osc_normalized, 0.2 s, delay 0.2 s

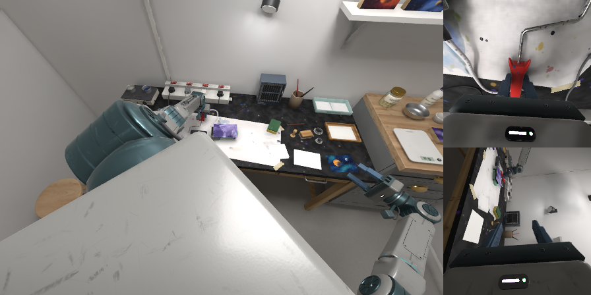R 694 -36 239, 0 100 -9, 0 9 100, 65. L 494 778 21, 22 21 -95, -71 71 0, 24. Camera 98 59 849, 34 44 -83, 79 -61 0

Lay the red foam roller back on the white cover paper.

[0.000, 0.000, 0.000, 0.000, 0.000, 0.000, -0.18, -0.001, -0.002, 0.000, 0.000, 0.000, 0.000, -0.17]
